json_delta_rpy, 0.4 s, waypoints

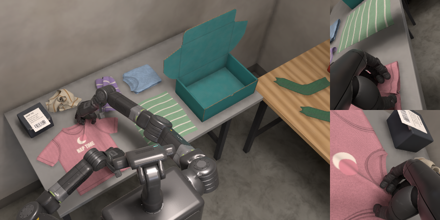R 667 -74 16, 1 0 -100, 53 85 0, 31, tips 15 22 125, 21 69 125, 4 68 125, -12 65 122, -27 67 109. L 380 -74 16, 1 0 -100, -31 95 -1, 29, tips 15 -22 124, 21 -66 125, 4 -66 125, -12 -65 122, -28 -66 109. Base. Camera -396 280 1560, 48 -36 -80, -57 -82 3

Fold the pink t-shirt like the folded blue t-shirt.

{"right": {"position": {"x": -0.2, "y": -1.1, "z": -3.4}, "rotation": {"roll": -0.1, "pitch": 0.1, "yaw": 0.0}, "grip": 0.18, "thumb": {"thumb_x": -0.3, "thumb_y": 7.9, "thumb_z": -0.4}, "index": {"index_x": 0.0, "index_y": -6.4, "index_z": 0.0}, "middle": {"middle_x": 0.0, "middle_y": -6.5, "middle_z": 0.0}, "ring": {"ring_x": 0.0, "ring_y": -9.3, "ring_z": 0.0}, "little": {"little_x": 0.0, "little_y": -8.2, "little_z": 0.0}}, "left": {"position": {"x": -0.1, "y": 0.6, "z": -3.7}, "rotation": {"roll": 0.0, "pitch": 0.1, "yaw": 0.0}, "grip": 0.15, "thumb": {"thumb_x": -0.1, "thumb_y": -7.9, "thumb_z": 0.1}, "index": {"index_x": 0.0, "index_y": 7.9, "index_z": 0.1}, "middle": {"middle_x": 0.0, "middle_y": 7.9, "middle_z": 0.1}, "ring": {"ring_x": 0.0, "ring_y": 8.2, "ring_z": 0.0}, "little": {"little_x": -0.1, "little_y": 8.2, "little_z": 0.0}}, "base": {"forward": -0.1, "left": -0.1, "turn_left": 0.0}}
